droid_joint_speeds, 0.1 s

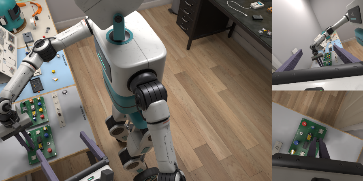R joints 77 0 -89 47 -86 73 -61, 548 51 827, -7 27 -96, 97 26 0, 11. L joints 1 48 38 110 -47 88 -66, 368 291 1171, 29 -95 -7, -91 -26 -32, 128. Torso joints 371. Base. Camera 294 647 1814, -26 -57 -78, -92 40 2

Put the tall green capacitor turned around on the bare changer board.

[0.00, 0.01, 0.00, 0.02, 0.00, 0.00, 0.01, 1.00, 0.00, 0.00, 0.01, 0.01, 0.00, 0.00, 0.00, 0.00, 0.000, 0.000, 0.000, 0.00]
